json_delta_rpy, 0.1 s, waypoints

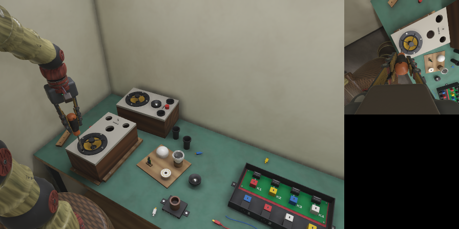R 327 251 298, 0 -2 -100, 96 -27 1, 31. Base. Camera -30 -477 954, 61 45 -65, 59 -81 0

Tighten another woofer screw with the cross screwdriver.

{"arm": {"position": {"x": -0.4, "y": 0.0, "z": -1.1}, "rotation": {"roll": -0.1, "pitch": 0.0, "yaw": -30.2}, "grip": 0.01}, "base": {"forward": -0.1, "left": -0.1, "turn_left": 0.0}}
